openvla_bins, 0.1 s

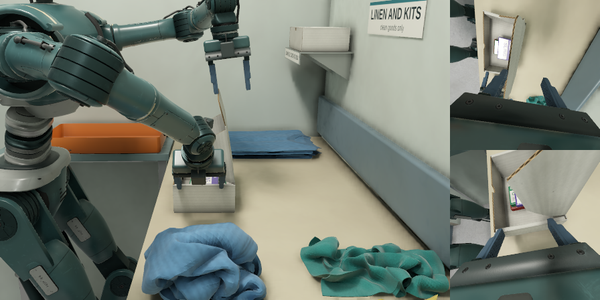R -59 80 1044, -1 52 85, 100 -2 2, 90. L 17 -159 1104, 13 95 28, 99 -12 -2, 70. Base. Camera 455, 0 -96 -28

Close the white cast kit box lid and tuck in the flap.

128 128 128 128 128 128 208 121 135 130 128 128 128 163 128 128 128
